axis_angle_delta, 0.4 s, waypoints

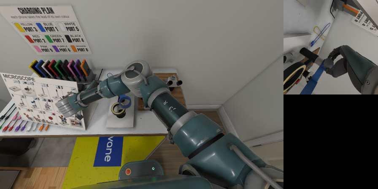R 509 122 165, 25 -92 -31, 94 31 -16, 30, tips 15 23 124, 24 69 125, 7 67 125, -10 43 56, -22 42 50. Base. Head -6 55. Camera 119 -13 640, 58 -6 -81, -10 -99 0

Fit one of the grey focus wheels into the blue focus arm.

position: 0.1 -0.3 0.0; gripper: 3.5; thumb: 0.0 -0.3 0.0; index: 0.0 0.4 0.0; middle: 0.0 0.3 0.0; ring: 0.0 0.0 0.1; little: 0.0 0.0 0.0
base: 0.0 0.0 0.0
